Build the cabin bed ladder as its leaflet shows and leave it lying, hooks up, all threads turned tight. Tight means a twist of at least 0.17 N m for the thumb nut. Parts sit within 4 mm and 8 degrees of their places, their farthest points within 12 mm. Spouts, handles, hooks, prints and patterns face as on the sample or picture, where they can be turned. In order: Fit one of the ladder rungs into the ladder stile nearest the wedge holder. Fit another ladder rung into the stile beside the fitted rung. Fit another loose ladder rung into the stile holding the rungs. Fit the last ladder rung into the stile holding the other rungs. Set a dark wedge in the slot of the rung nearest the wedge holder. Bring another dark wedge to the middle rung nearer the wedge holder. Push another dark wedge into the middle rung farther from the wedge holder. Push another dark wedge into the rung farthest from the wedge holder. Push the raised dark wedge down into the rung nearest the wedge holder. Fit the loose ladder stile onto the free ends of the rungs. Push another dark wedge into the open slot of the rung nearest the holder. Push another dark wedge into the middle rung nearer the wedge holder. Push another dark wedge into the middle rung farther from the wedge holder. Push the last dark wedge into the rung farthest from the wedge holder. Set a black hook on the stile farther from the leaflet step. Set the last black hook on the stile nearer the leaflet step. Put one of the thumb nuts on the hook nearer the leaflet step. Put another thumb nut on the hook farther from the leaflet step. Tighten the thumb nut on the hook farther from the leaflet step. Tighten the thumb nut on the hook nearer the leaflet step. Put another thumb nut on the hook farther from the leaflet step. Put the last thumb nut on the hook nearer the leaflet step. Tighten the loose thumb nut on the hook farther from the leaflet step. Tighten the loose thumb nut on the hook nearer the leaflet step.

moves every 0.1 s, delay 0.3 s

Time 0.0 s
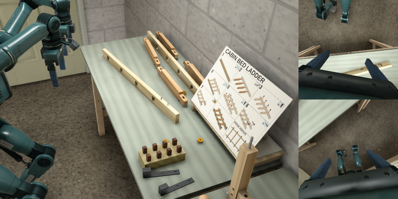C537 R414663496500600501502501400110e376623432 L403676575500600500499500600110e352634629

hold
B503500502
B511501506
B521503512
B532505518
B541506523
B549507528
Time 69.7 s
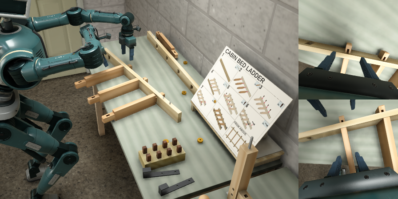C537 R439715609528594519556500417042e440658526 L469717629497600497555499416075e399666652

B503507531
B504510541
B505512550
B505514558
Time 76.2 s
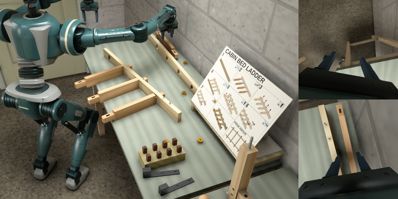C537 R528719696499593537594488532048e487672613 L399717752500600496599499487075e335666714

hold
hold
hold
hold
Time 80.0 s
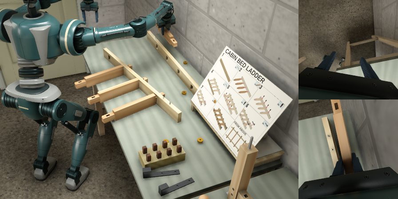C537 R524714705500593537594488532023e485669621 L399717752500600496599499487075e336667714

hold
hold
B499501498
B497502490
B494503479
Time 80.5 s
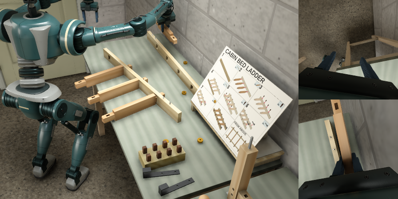C537 R524711705500593537594488532023e485668621 L399717752500600496599499487075e336666714

B491505469
B488506460
B485508451
B483509442
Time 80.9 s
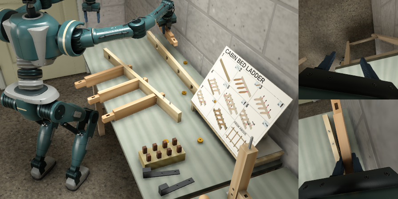C537 R526711696501593536595488528023e484668616 L404717748500600496598499482075e338667713

B482511435
B480512430
B479512427
B478512424
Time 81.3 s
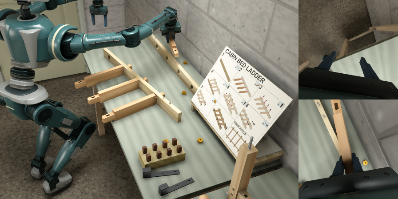C537 R531711662507593536599488512023e478668592 L419717733499600496594499466075e347667710

B478513422
B478513423
B479513425
B480512429
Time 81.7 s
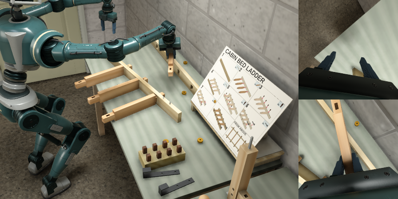C537 R529711612515593533599488489023e461668557 L436717707498600496584499446075e360667702

B481511434
B483510440
B485508447
B487507455
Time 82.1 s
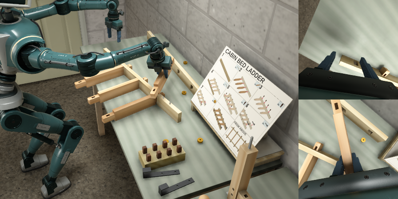C537 R515711566522593529594488467023e436668527 L446717679497600497570499428075e372667690

B490506465
B493504475
B496502485
hold
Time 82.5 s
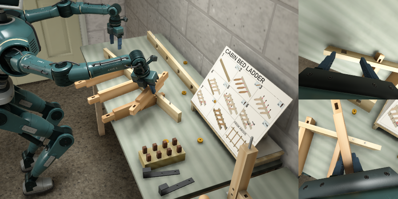C537 R500711536527593525587488453023e414668509 L450717659497600497557499418075e378667681

hold
hold
hold
hold
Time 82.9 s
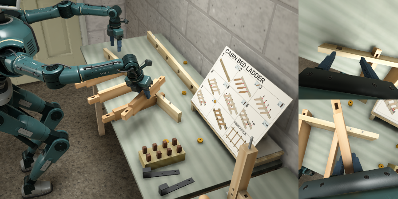C537 R496711529528593524585488449023e407668504 L450717654497600497554499416075e380666678

hold
R492498509500501500500 L490500507
R483498519500502501500 L481500514500499500500
R473497529501503501500 L479503516
R468499535501504501500 L484506512
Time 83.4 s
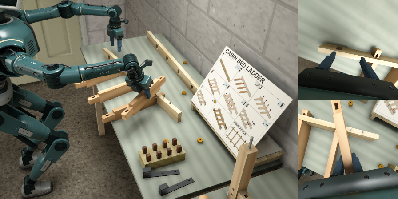C537 R496711529528593524585488450023e407668504 L450717654497600497554499416075e380667678

R465500537501505501500 L491505506
R465499538501505501500 L497502502
R465499539501504501500e494496495
R465499539501504502500
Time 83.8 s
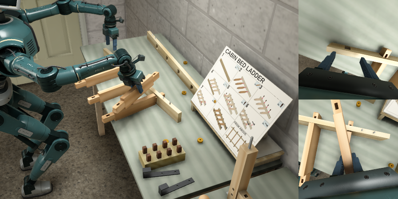C537 R485711541528593523583489445023e402668498 L442718660497600497555499417075e375667692

R465498539501504502500
R465498539501504501500 L500499500
R464499539501505501500
R464500539501505502500
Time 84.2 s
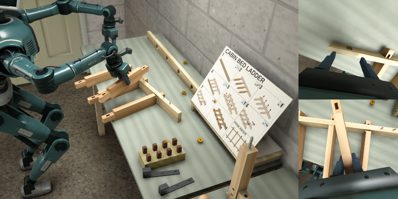C537 R470711558528594522579491439023e400668496 L441719661497600497555499417075e374667693

R465499538501504502500e511492513
R465499539502504501500e512489516
R465499539502505501500e515490522
R465500539501505501500e517490526
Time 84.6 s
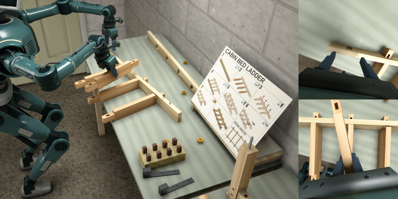C537 R454711575528594521574493433023e402666499 L441719661497600497555499417075e374667693

R465499539501504501500e517488530
R465499538501504501500e517488533
R464499538501505502500e517489538
R464499539501505502500e516489542
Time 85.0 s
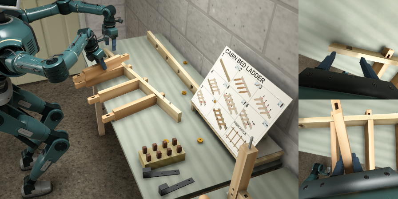C537 R438711593528594520569495428023e409662508 L441719661497600497555499417075e374667693

R465499539502504501500e512487545
R465499539502504500500
R465500538501504501500
R466502537501504501500
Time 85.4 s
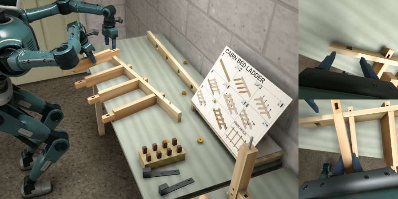C537 R423711610528594519563497423023e416656526 L441719661497600497555499417075e374667693

R471513531501504501500
R478525524501503501500e501506537
R489527513
R497522504
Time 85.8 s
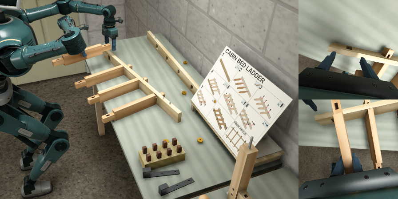C537 R407711627529594519558498419023e420652548 L441719661497600497555499417075e374667693

R499512500501500500500
hold
R500499499
hold
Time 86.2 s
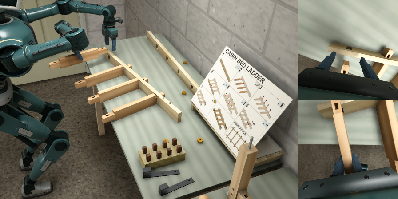C537 R401722634528594519556500417023e420656559 L441719661497600497555499417075e374667693

hold
hold
R501507500 L507507503
R502516500 L512514506
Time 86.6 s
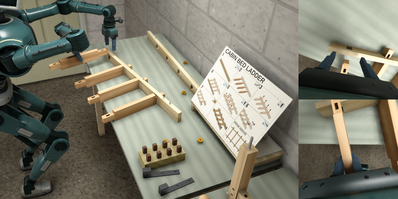C537 R401723634528594519556500417023e421657559 L441719661497600497555499417075e374667693

R502522500 L510520505
R502522500 L505523503
R503517501 L502524500
R505511502 L500524500e501510500
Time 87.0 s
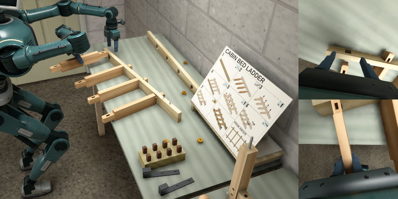C537 R402728634528594519556500417023e421659559 L445723662497600497555499417075e376669691

L500522500e500507500
L499518499
R500499500 L499510499
hold
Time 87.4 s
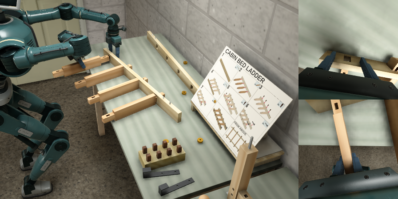C537 R403735635528594519556500417023e422664560 L446733663497600497555499417075e377674690

hold
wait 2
R503499503
R506499505
R508499506
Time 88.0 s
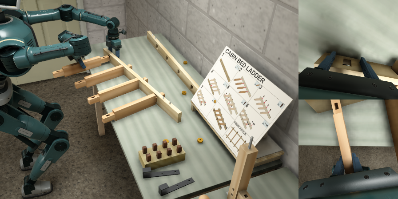C537 R403735635528594519556500417023e422664560 L445737662497600497555499417075e377676690

R508499505
R509499506e499497502
R510499507
R510499506
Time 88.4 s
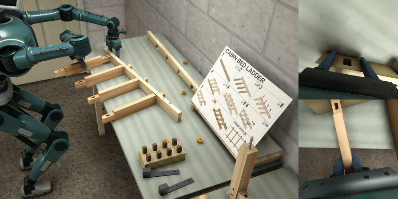C537 R405735636528594519556500417023e422664561 L445737662497600497555499417075e377676690

R509499506
R506499504
hold
hold
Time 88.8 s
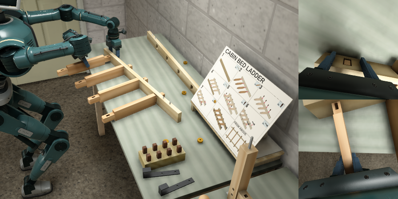C537 R409735638528594519556500417023e422664562 L446737663497600497555499416075e376676690

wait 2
R508499505 L497501498
R515499510 L496501497
R518499512 L496501496
R516499511
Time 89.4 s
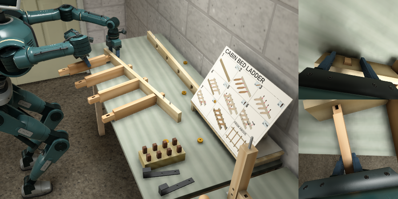C537 R410735639528594519556500417023e422664562 L446737663497600497555499416075e376676690

R511499507
hold
hold
hold
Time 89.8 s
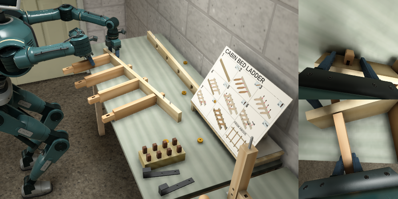C537 R416735643528594519556500417023e422665564 L445737662498600498555499417075e376676691

hold
R502498500 L499501497
R501498499 L500501498
L501500499
R500499500
L500500500
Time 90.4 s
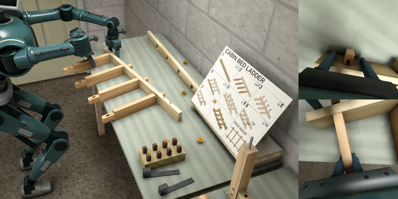C537 R416735644528594519556500417023e422665564 L445737663497600497555499417075e376676690

hold
hold
L501500501
R500500499500500499519 L503500502
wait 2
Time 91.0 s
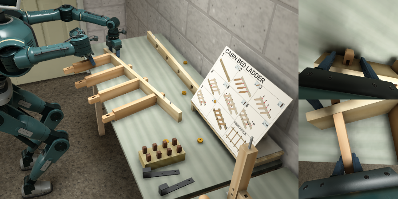C537 R416735644528594519556500417023e422665564 L446737662497600497555499417075e377676689

R500500500
hold
hold
R500490500 L500489500
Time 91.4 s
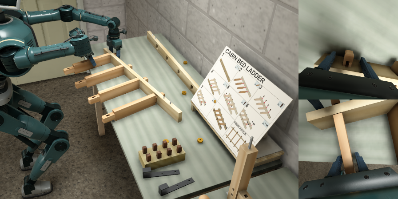C537 R416735643529594519556500417042e422665563 L446737663497600497555499417075e377677689

R500478500e498486498 L500477500
R500466500e497480496 L500465501
R500461500e496479496 L500459501
R500467500 L500464500
R500477500 L499476499
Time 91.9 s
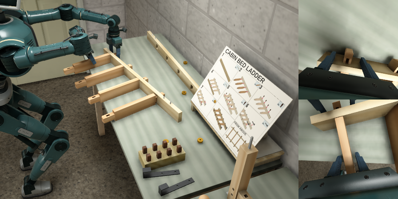C537 R416730643529594519556500417042e421662563 L446732663497600497555499417075e377674689

R500488501 L500488500
hold
hold
hold
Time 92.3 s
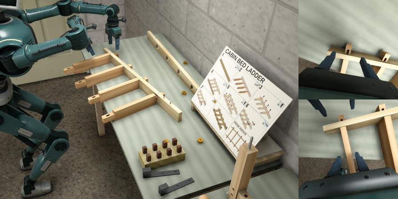C537 R416716643529594519556500417042e420655561 L446718663497600497555499417075e377667688

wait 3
L499501500
hold
L500500500
hold
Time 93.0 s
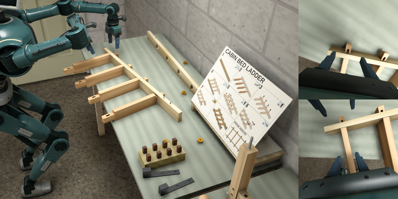C537 R416715644529594519556500417042e420655561 L446717663497600497555499417075e377667688

hold
B500497500
B500493500
B500488500
B500483501
B500478501
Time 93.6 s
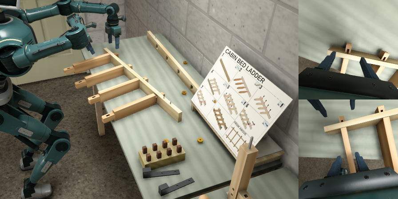C537 R416715643529594519556499417042e420655561 L446717663497600497555499417075e377667688

B500474500
B500471500
B500468501
B500466501
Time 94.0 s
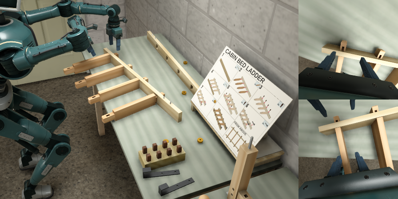C537 R419715637529594519556499417042e423655555 L449717656497600497555499417075e379667681

B500465500
B501464500
B501464501
B500465501
